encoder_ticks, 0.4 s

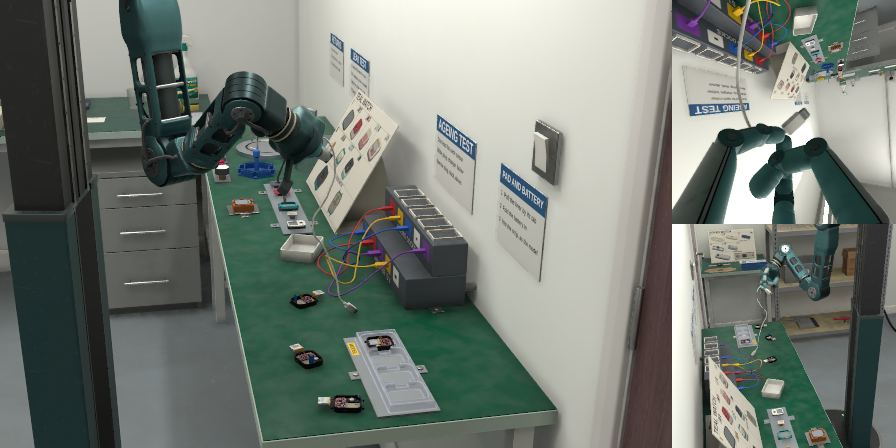R joints 47 1 130 56 -110 -127, 358 -9 357, 21 91 -35, -74 38 56, 7, tips 0 -8 146, -18 -11 98, -5 3 148. Torso joints 836. Base. Camera 383 -1556 775, 1 94 -35, 100 -1 1
2588,2063,3527,2681,797,600,7,0,-8,146,-18,-11,98,-5,3,148,836,0,0,2048

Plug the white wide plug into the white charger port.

2585,2056,3528,2668,799,615,3,0,2,139,-19,-11,99,6,-4,141,836,0,0,2048
